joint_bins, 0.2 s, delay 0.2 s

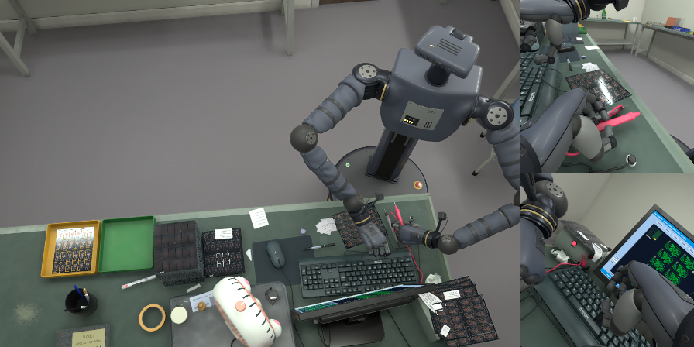R joints 94 27 -132 102 -31 -26 130, 559 8 865, 30 34 -89, 57 68 46, 9, tips 17 30 106, 18 64 108, 7 43 74, -10 40 66, -21 39 59. L joints 50 43 -80 90 121 -54 -35, 386 67 790, -59 -31 -75, -39 92 -7, 2, tips 18 -33 107, 19 -57 108, 7 -44 65, -10 -42 58, -21 -41 53. Torso joints 684. Base. Camera 1146 -202 2531, -40 -17 -90, -33 94 -3

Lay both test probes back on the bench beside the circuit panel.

114 128 141 125 136 107 118 23 128 128 128 128 128 128 128 128 128 128 128 128 128 128 128 128 128 128 128 128 128 128 0 128 128 128 128 128 128 128 128 128 128 128 128 128 128 128 129 128 128 128
